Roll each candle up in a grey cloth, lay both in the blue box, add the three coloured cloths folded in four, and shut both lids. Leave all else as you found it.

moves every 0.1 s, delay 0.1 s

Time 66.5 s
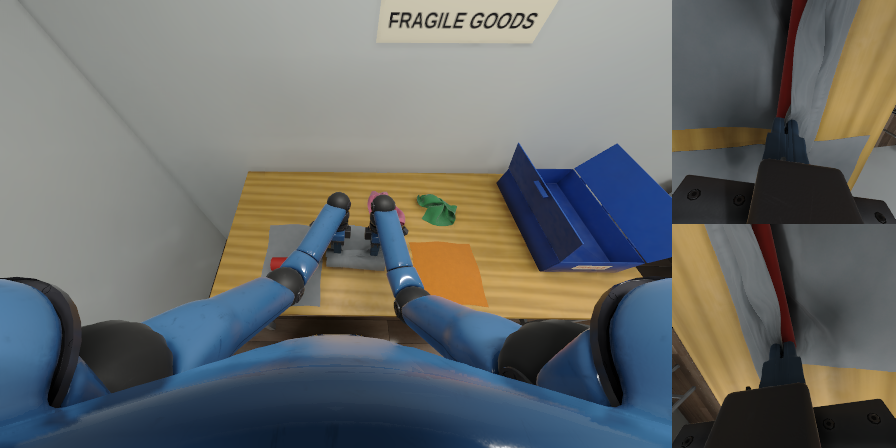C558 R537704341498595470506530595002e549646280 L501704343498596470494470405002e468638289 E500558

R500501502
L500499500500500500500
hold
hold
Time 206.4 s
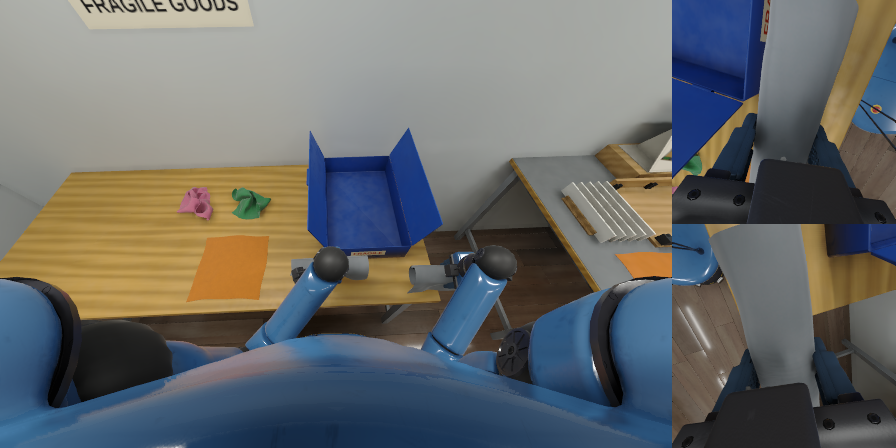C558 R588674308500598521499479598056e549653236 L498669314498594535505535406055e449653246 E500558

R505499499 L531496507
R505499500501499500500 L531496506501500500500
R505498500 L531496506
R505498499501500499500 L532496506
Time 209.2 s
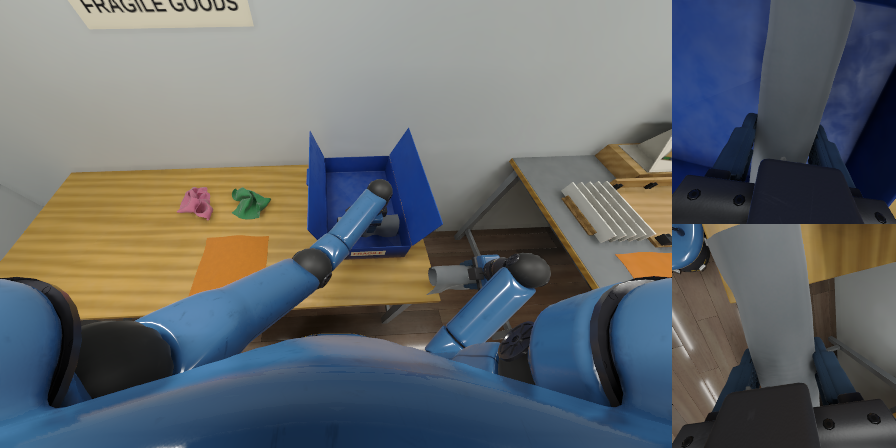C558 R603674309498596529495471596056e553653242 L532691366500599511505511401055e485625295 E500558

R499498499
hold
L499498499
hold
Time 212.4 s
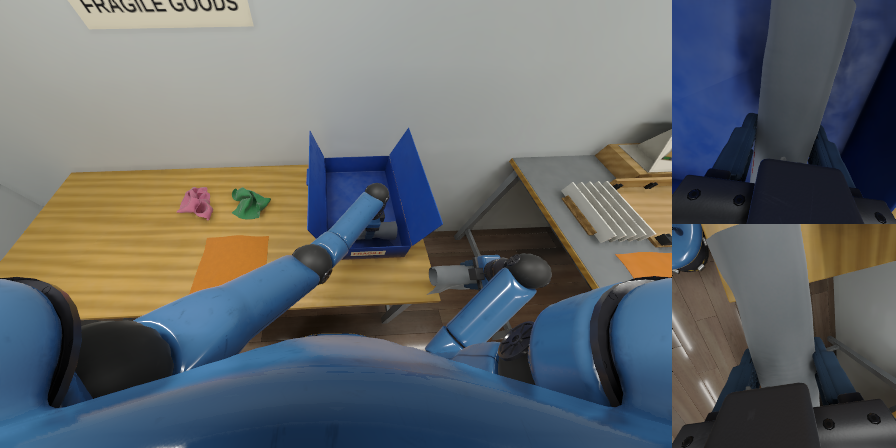C558 R604674309498596529495471596056e552653242 L531697361500600501505501400055e485624297 E500558

L499504488494500499500
L499504488494500499500
L499504489494500500500
L500503489495500500500
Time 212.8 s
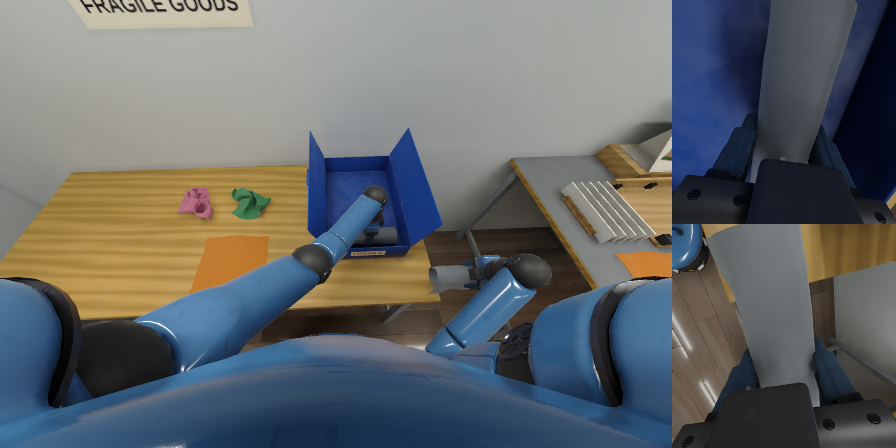C558 R604674309498596529495471596056e552653242 L531699356501600493505493400055e485624297 E500558

L500502491496500500500
L500501493497500500500
L500499496
hold
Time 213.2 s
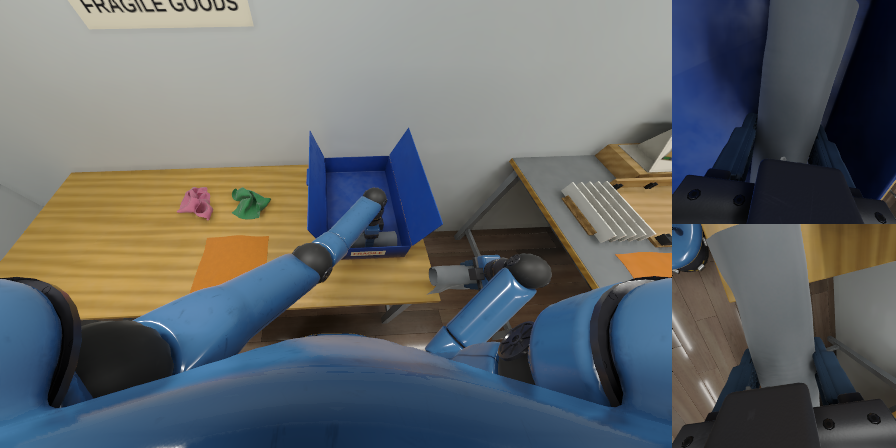C558 R604674309498596529495471596056e552653242 L531701353500599486505486401055e485623297 E500558

hold
hold
L500499500
L500500500
L500500500
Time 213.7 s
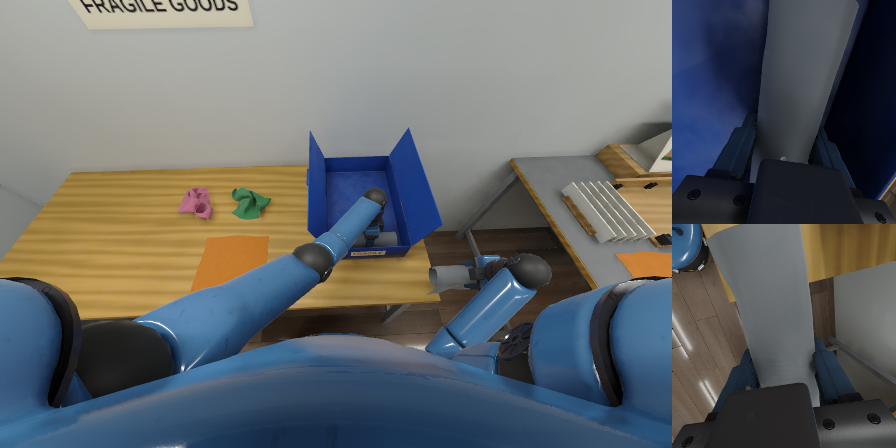C558 R604674309498596529495471596056e552653242 L531701352500599486505486401055e485624297 E500558

L500500500
L500500500
L500500500
L499501500
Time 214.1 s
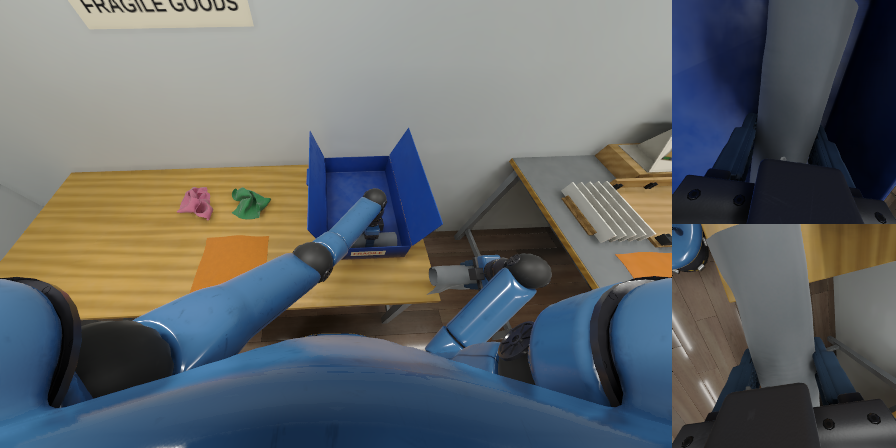C558 R604674309499596529495471596056e552653242 L531702352500599486505486401055e485623298 E500558

L499502500
L500499500
hold
L500499500
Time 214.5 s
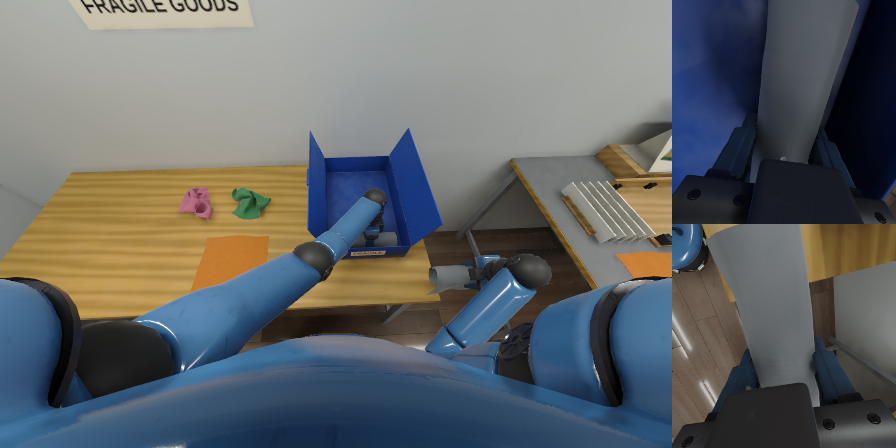C558 R604674309498596529495471596056e552653242 L531702353500599486505486401055e485623298 E500558

hold
hold
hold
hold
L500501499500500499515
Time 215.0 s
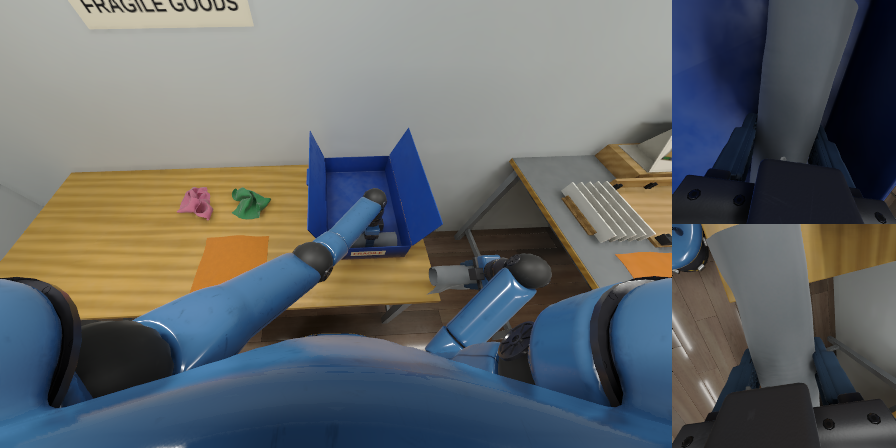C558 R604674309498596529495471596056e553653242 L531702352500599486505486401055e485623298 E500558

hold
hold
hold
L500500500
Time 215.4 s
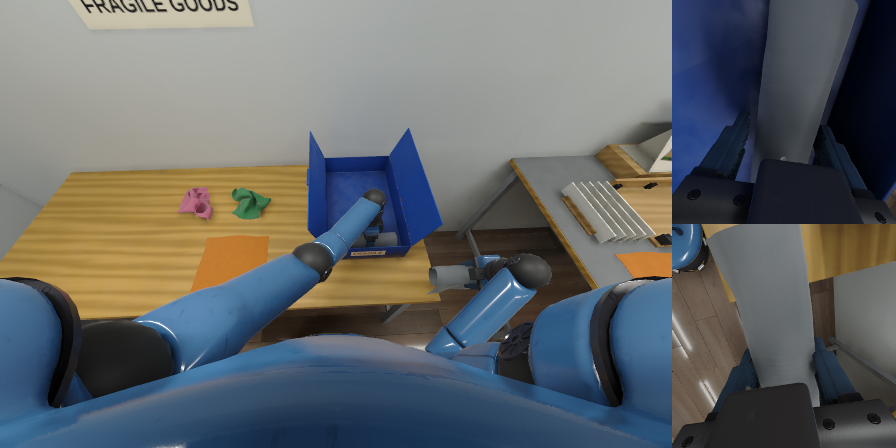C558 R604674309499596529495471596056e553653242 L531702352501599486505486401070e485623298 E500558

hold
hold
hold
hold
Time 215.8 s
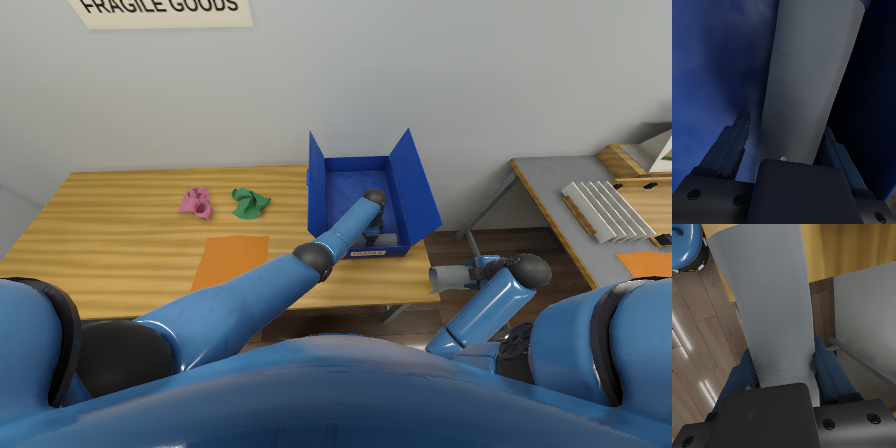C558 R604674309498596529495471596056e552653242 L531702352501599486505486401070e485623298 E500558

L500496500
L500492500501500500500
L500488501502500500500
L499487501502500501500
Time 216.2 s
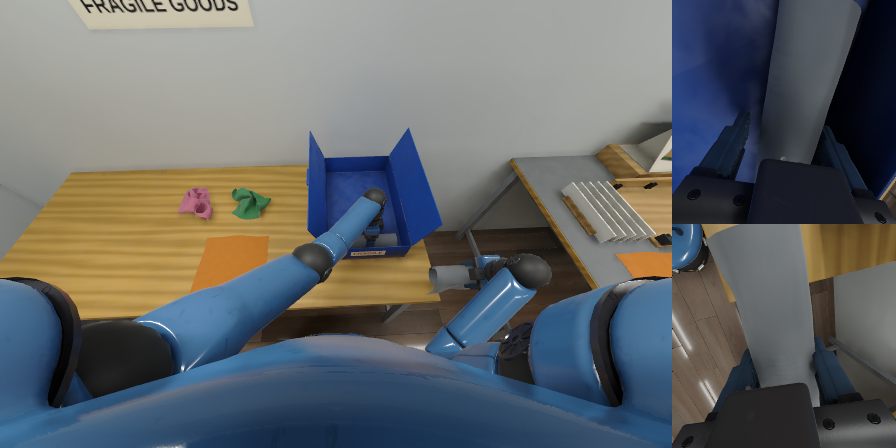C558 R604674309498596529495471596056e552653242 L531701353501599487505487401070e485624297 E500558

L499485502503500501500
L499485501
L499485501502500500500
L500486501502500500500
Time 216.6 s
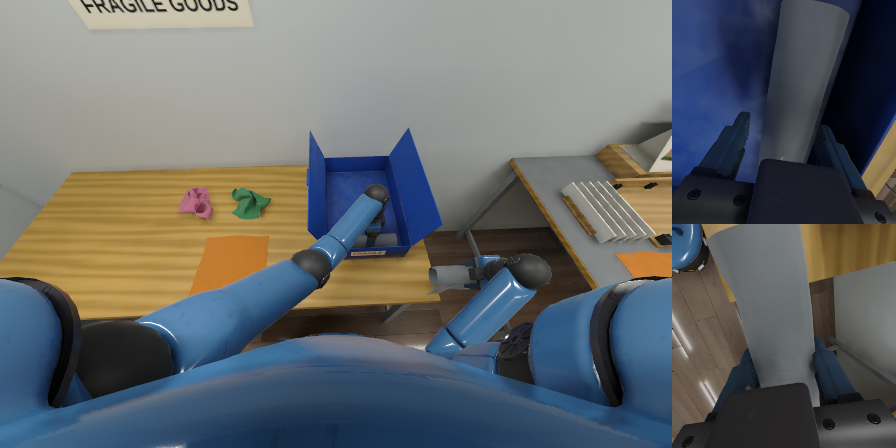C558 R604674309498596529495471596056e552653242 L531695353500600490505490401070e484627295 E500558

L500489501502500500500
L499492501
L499496500
L500498500
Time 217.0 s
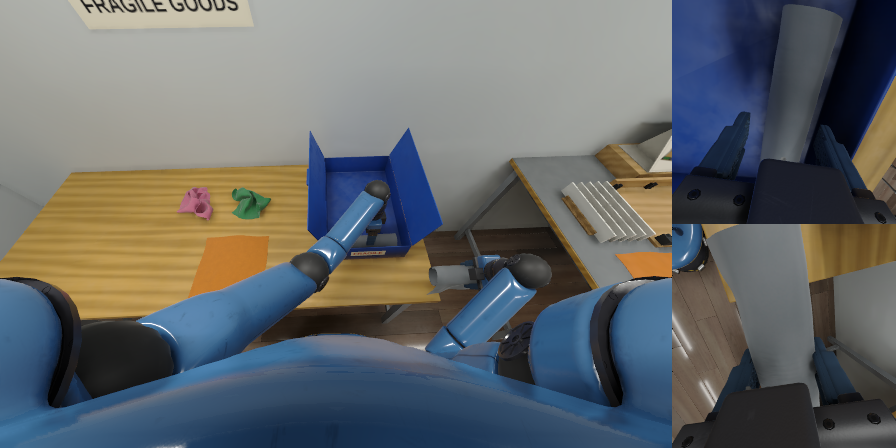C558 R604674309498596529495471596056e553653242 L531690354500600493505493400070e483628294 E500558

hold
hold
L500493498504500500500
L500484497508500501500
L499478493512500501500
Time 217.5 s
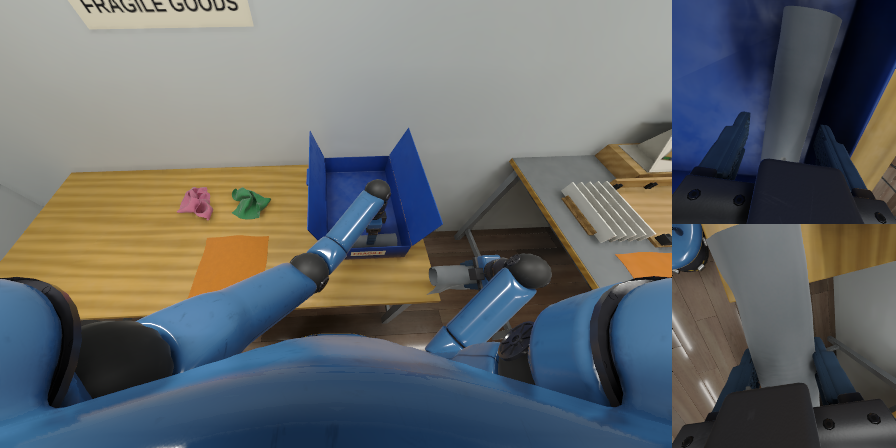C558 R604674309498596529495471596056e552653242 L531688354500600495505495400070e483629292 E500558

L499476489513500501500
L498480481512500501500
L498485475509500500500
L497491469507500500500
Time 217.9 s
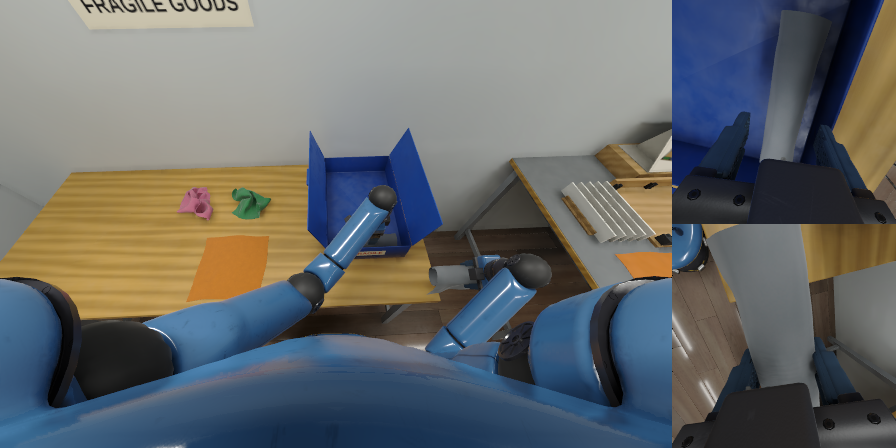C558 R604674309498596529495471596056e553653242 L530679349499599513505513401070e480637282 E500558

L497495465505500501500
L496496463505500501500
L496496464505500500500
R499498500 L495496466504500500500
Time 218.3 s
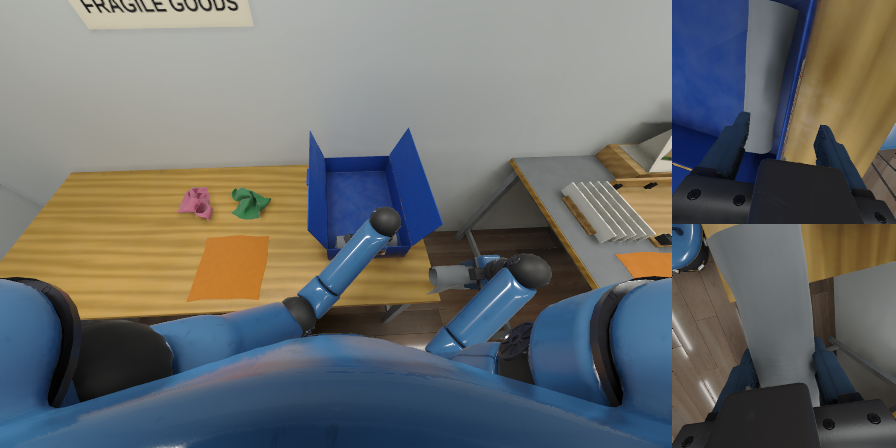C558 R604674309498596529495471596056e553653242 L529676334499597523505523403070e475645269 E500558

R498498500 L492497468503500500500
R495497502 L485498474502500500500
R492497503501500500500 L477499481501500501500
R489496504 L469500488
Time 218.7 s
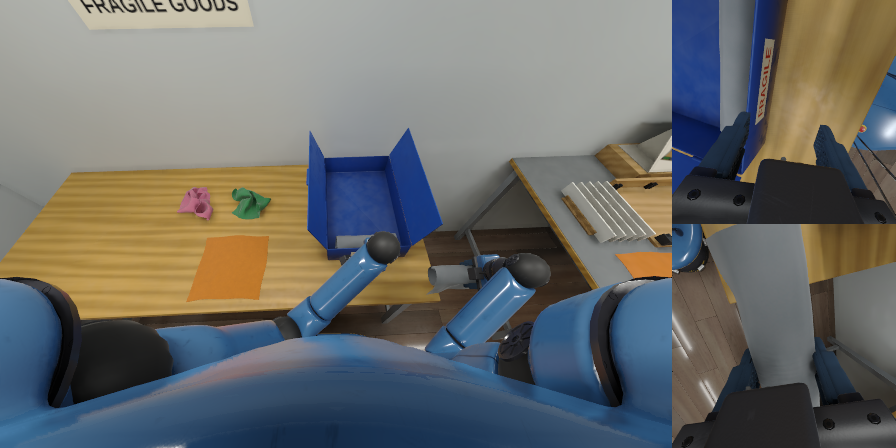C558 R603674309499596529495471596056e552653242 L525674321499596528505528404070e467649259 E500558

R486496505502500500500 L464501492
R486496505 L463501494
R486495505 L463501494499500500500
R487495506501500500500 L463501494
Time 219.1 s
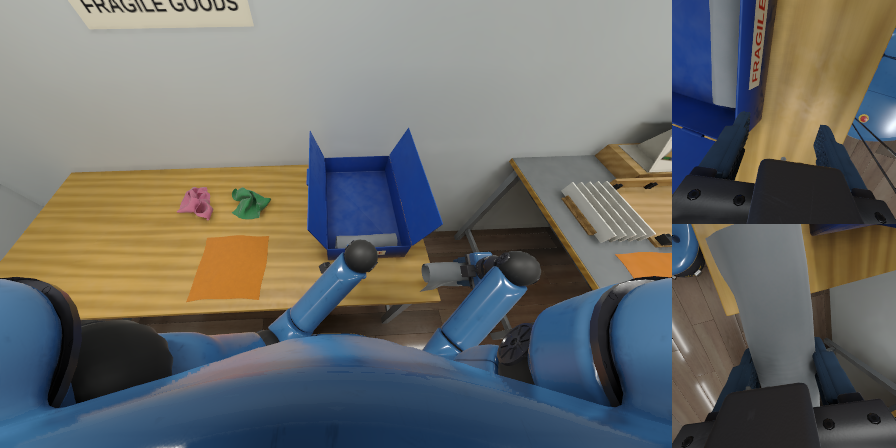C558 R597672311499595531495469595056e551653240 L511674316498596528505528404070e457652252 E500558

R487496506502500500500 L463501494499500500500
R486496505502500501500 L463501494
R485495505502500501500 L463501494499500500484
R484495506 L462501495
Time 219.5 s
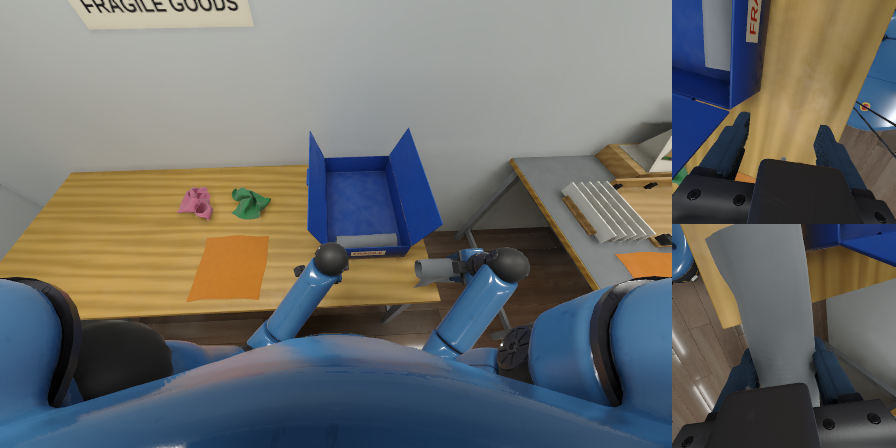C558 R592671314498594533496467594056e550653238 L494675314499596527505527404070e447653244 E500558

R481495507501500500500 L462501495
R476495507501500500500 L463501497
R472495508502500500500 L463501498499500501500
R469495509 L462501499
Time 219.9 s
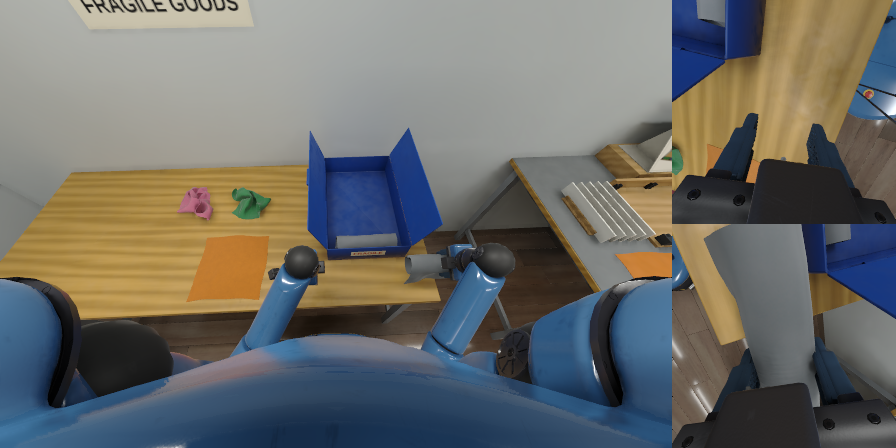C558 R583670317498594534496466594056e549653236 L478675312499597526505526404054e441653235 E500558

R468495509 L462501499
R467495509501500501500 L463501499
R467494509502500500500 L463501500
R467494508 L463501500
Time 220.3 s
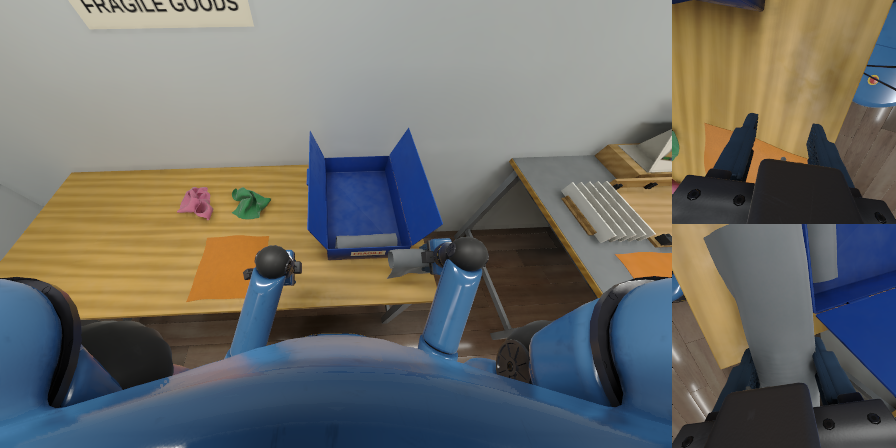C558 R569668321498593536496464593056e551653233 L461676311499597525504525403054e441652227 E500558

R467495508501500501500 L464501500499499500500
R466495507 L467501500
R465496506 L469500500500500501500
R463496505 L471500500
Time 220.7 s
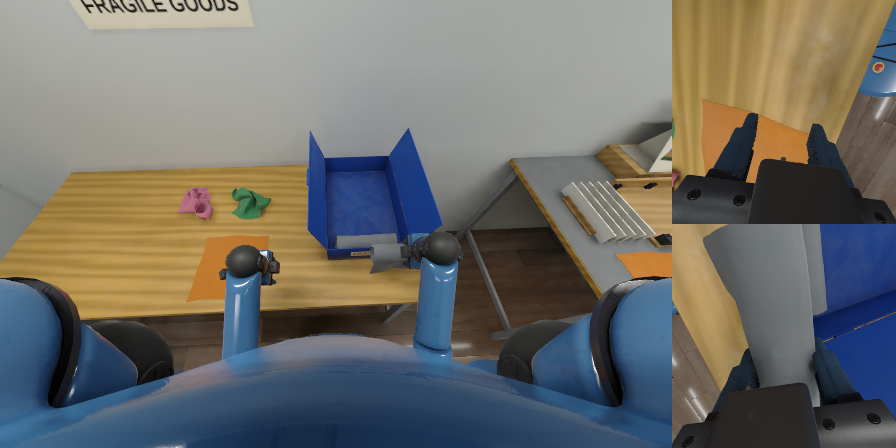C558 R554666324498593537496463593056e553653234 L446676311499597524505524403054e446652224 E500558

R463496504 L473500500
R465496507 L475500500
R469496511 L479500500
R476498518 L486500501
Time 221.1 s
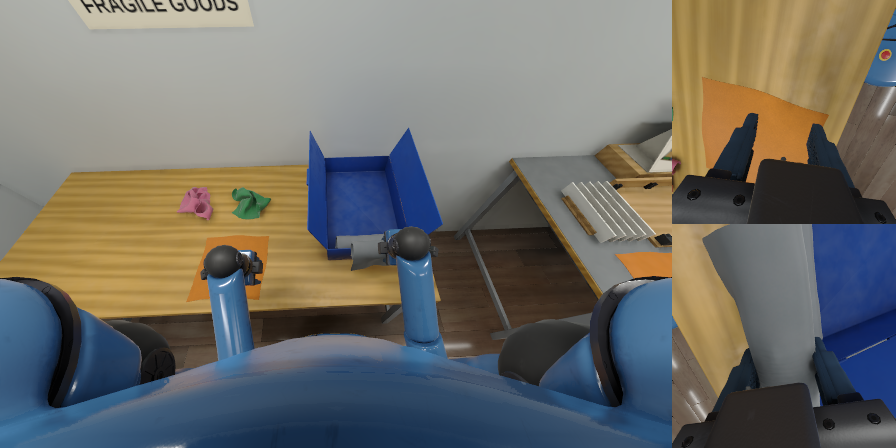C558 R538665327498593537496463593056e555653239 L434677311499597524505524403054e450652225 E500558

R484498526 L492499501
R491498532499499500500 L496499500
R496499535
R498500537498500500500
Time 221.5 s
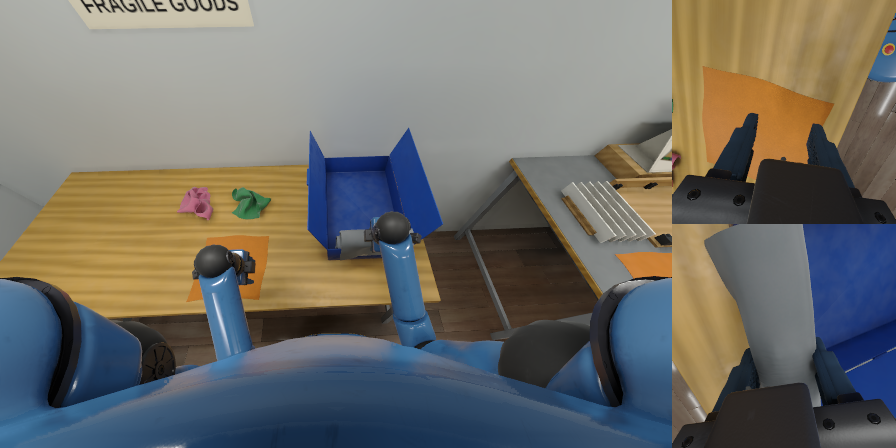C558 R531664338498593536495464593056e551653252 L430676312499597524505525403054e450652227 E500558

R498501536498500500500
R499502536498500500500
R499505536498500500500 L500500500
R498506535497500500500
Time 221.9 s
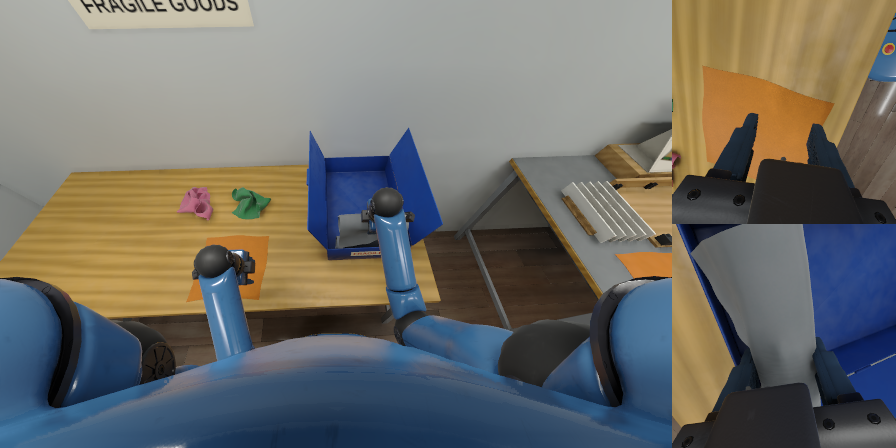C558 R530666354498594533495467594056e548650267 L430676311498597524505524403054e450652227 E500558

R498507535497500500500
R499507535498500500500
R499508534498500500500
R498510532497500500500
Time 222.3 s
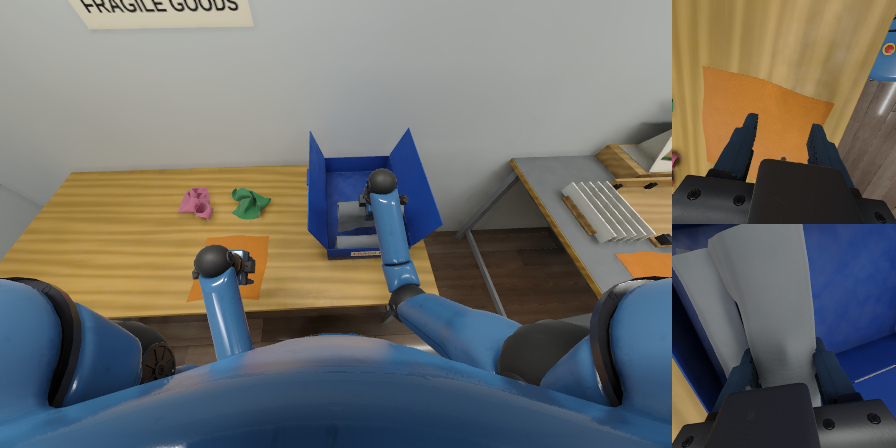C558 R529669370498596528495472596056e545645281 L430677312498597524505524403054e450652227 E500558

R498513529496500500500
R499519522495500499500
R500525516495500499500
R500531510494500500500
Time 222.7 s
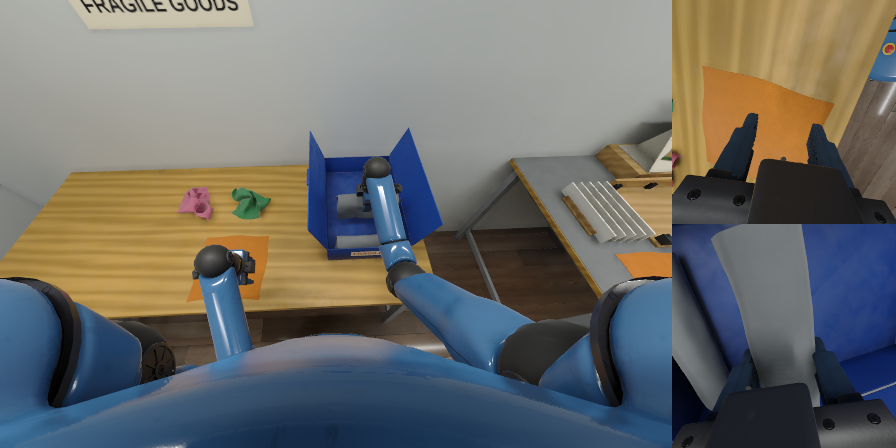C558 R528676382499598522495478598056e544638293 L430677312498597524505524403054e450652227 E500558

R499533506493500500500
R499527503494500500500
R500517502497500500500
R500507501499500500500
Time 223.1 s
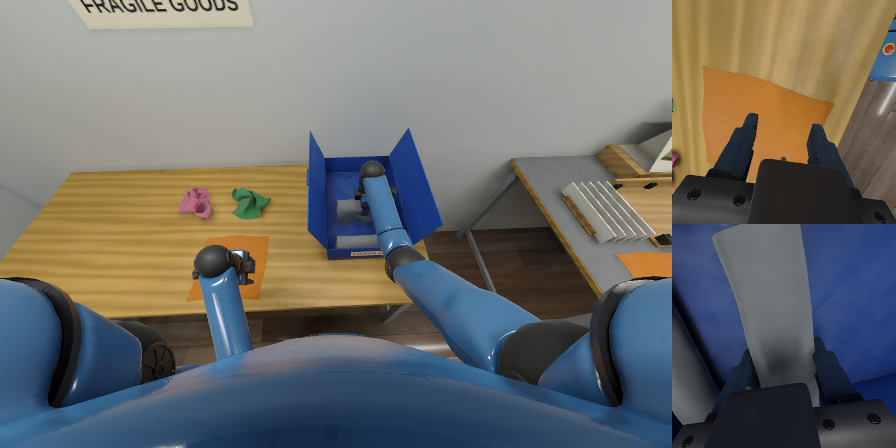C558 R528690386499599512495488599056e543633300 L430677311498597524505524403054e450652227 E500558

hold
hold
hold
hold
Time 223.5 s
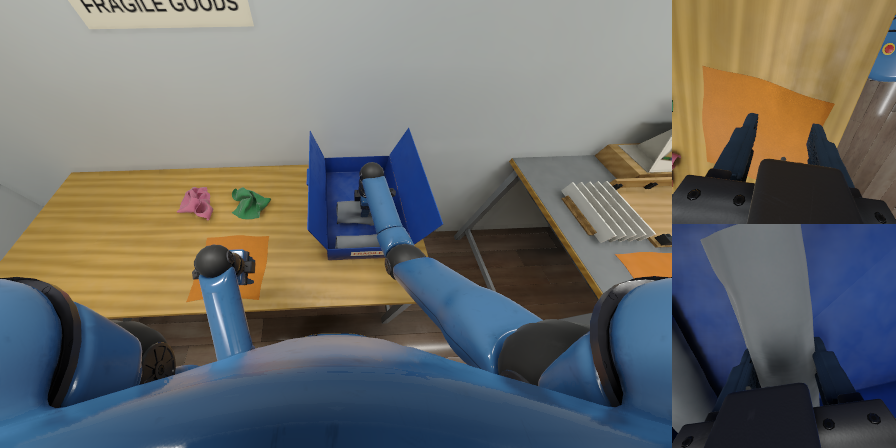C558 R528692386499599511495489599056e543632301 L430677312498597524505524403054e450652227 E500558

hold
hold
hold
R500501498499500500500
R501504497498500499500
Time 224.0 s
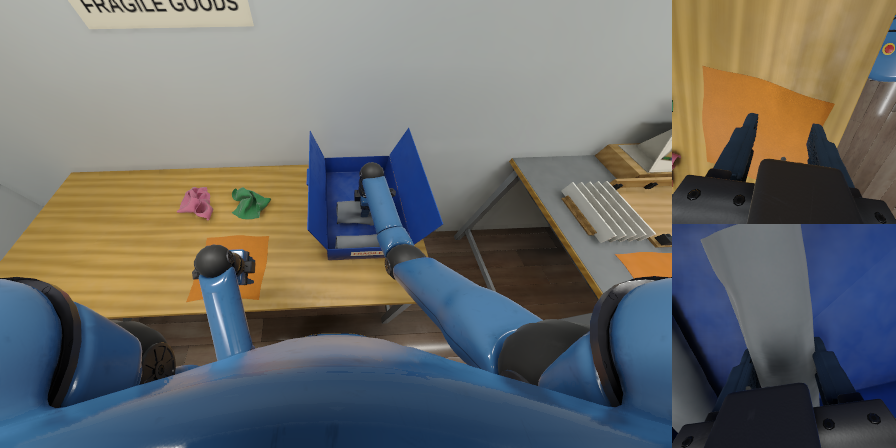C558 R528692386499599511495489599056e543632301 L430677312498597524505524403054e450652227 E500558

R501506495496500499500
R500507493495500500500
R500506491495500500500
R501505489495500499500
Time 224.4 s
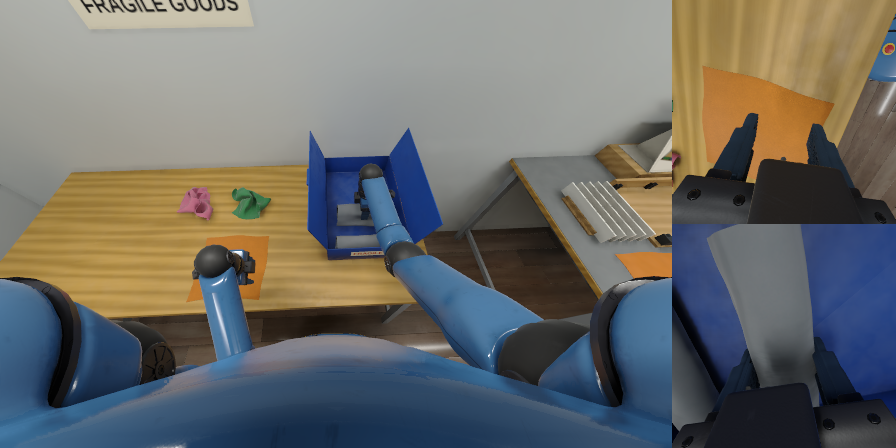C558 R528695384500600505495495600056e543631302 L430677312498597524505524403054e450652227 E500558

R501503487495500499500
R500503487495501500500
R500503487495501500500
R501503487495500500500
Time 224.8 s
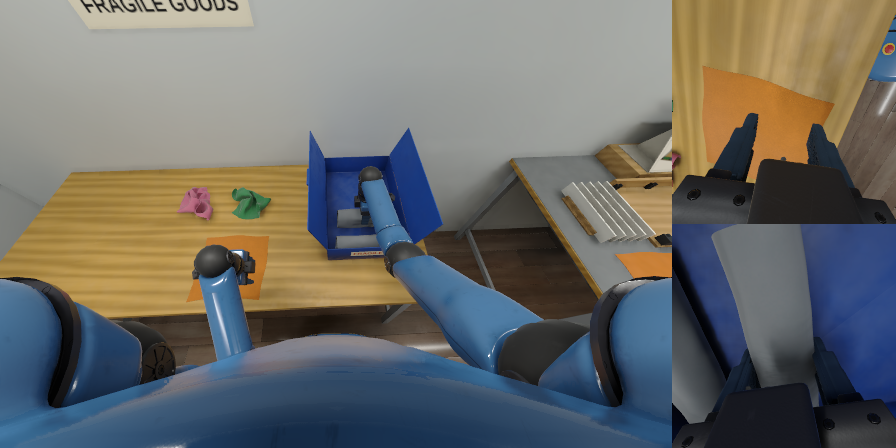C558 R529698379501600498495502600056e543631302 L430677312498597524505524403054e450652227 E500558

R501503487494500500500
R500503488494500500500
R500502490495500500500
R500501493496500500500
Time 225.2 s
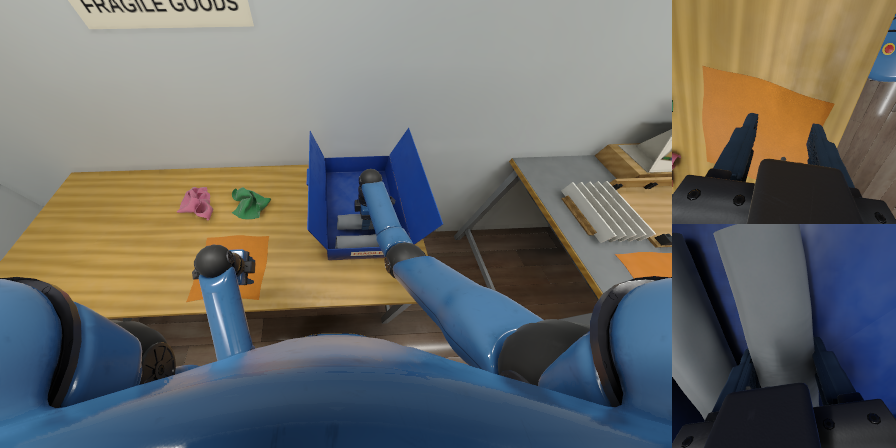C558 R529700374501599489496511599056e543631302 L430677312498597524505524403054e450652227 E500558

R500500497
hold
hold
R501500500
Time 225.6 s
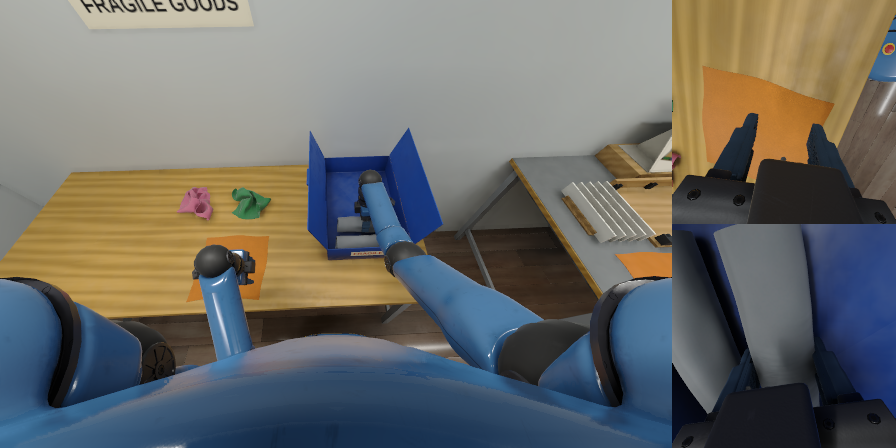C558 R529701372501599486495514599056e543631302 L430677312498597524505524403054e450652227 E500558

R501501500
R500501500
R500501500
hold
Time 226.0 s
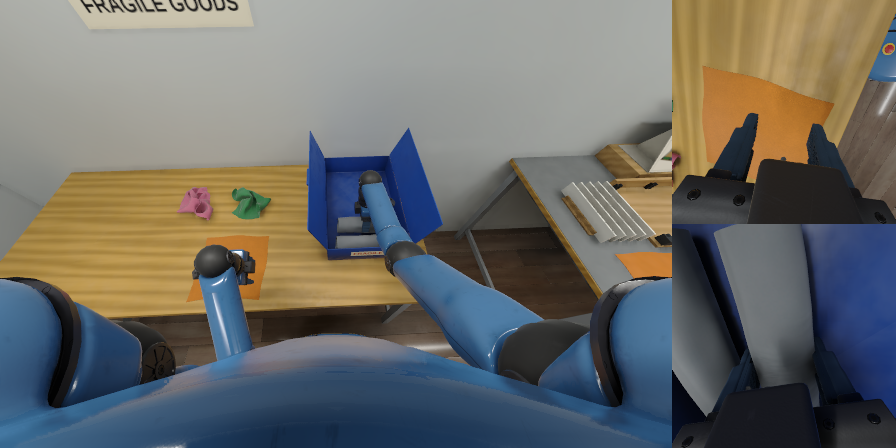C558 R529701372500599486495514599056e543631303 L430677312498597524505524403054e450652227 E500558

R500501499501500499511
hold
hold
hold
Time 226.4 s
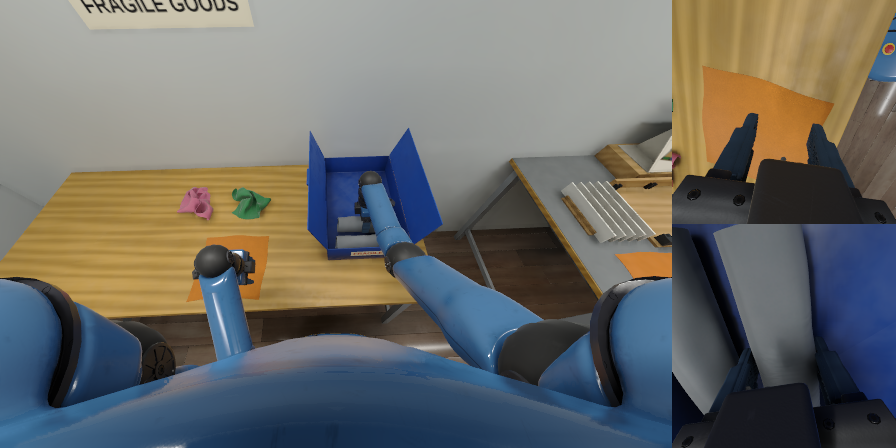C558 R529702372501599487495514599066e543631302 L430677312498597524505525403054e450652227 E500558

hold
R500500500
hold
hold
R500492500501500500500
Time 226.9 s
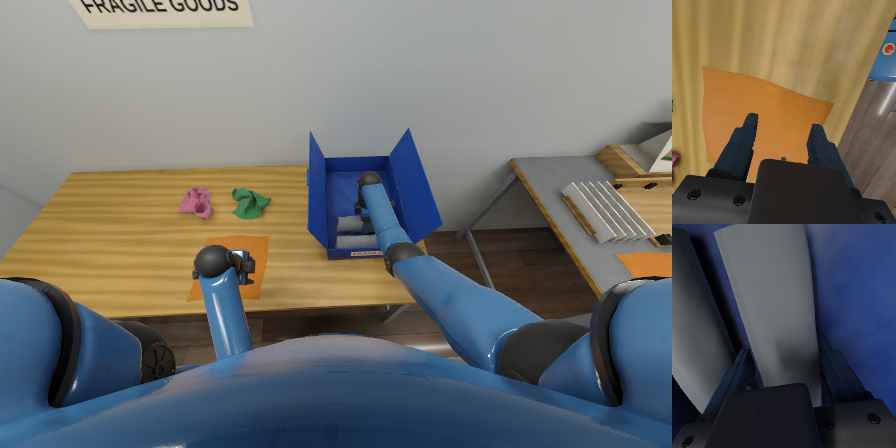C558 R529702372501599486495514599067e543631302 L430677312498597524505524403054e450652227 E500558

R500484501502500501500
R499477502504500501500
R500472501505500500487
R500471497508499500500
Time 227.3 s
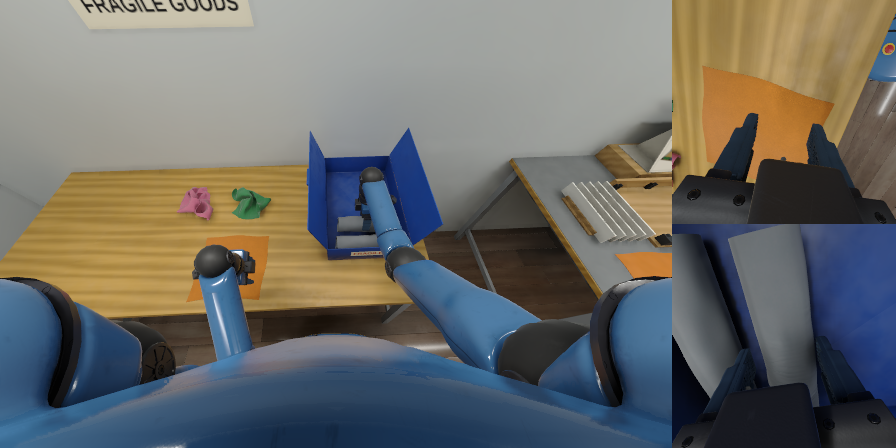C558 R529694373500600491495509599067e543633300 L430677312498597524505524403054e450652227 E500558

R500472493510499501500
R500475487512500501500
R500477483513500501500
R500482479511500500500
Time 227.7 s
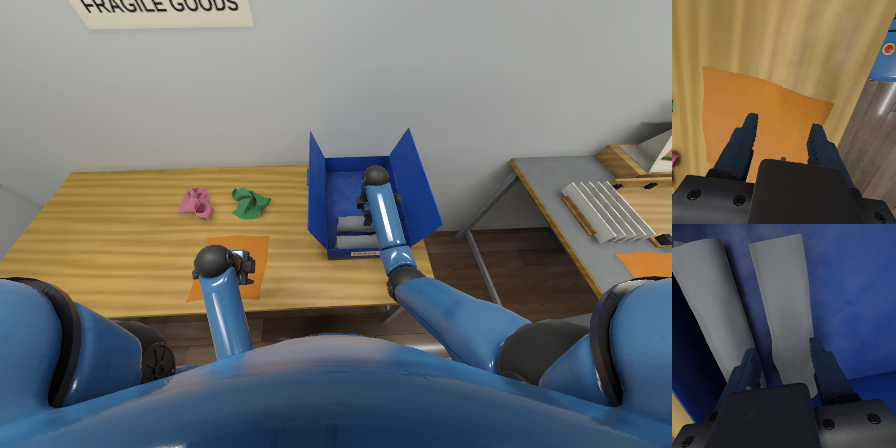C558 R529682369499600508495492600054e544640290 L430677312498597524505524403054e450652227 E500558

R499487476508500500500
R498494473505500500500
R497498470
R497499469501500500500
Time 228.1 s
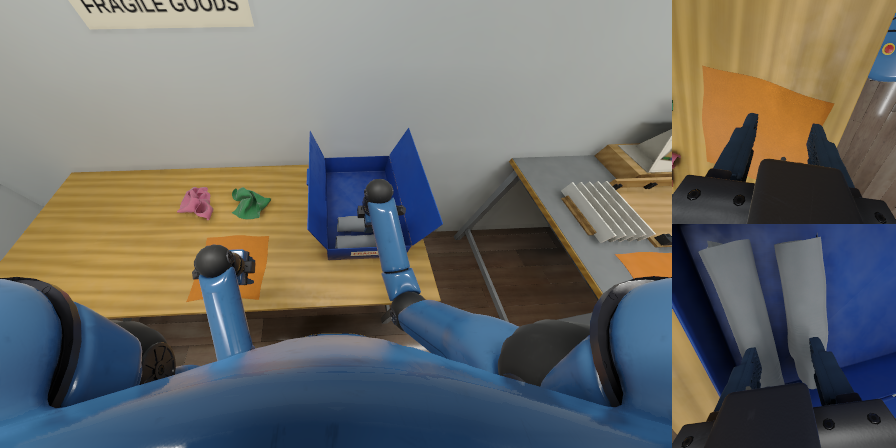C558 R528678358499598519495481598054e546647276 L430676312498597524505524403054e450652227 E500558

R497499469
R497499468501500500500
R497499469
R497500469501500501500
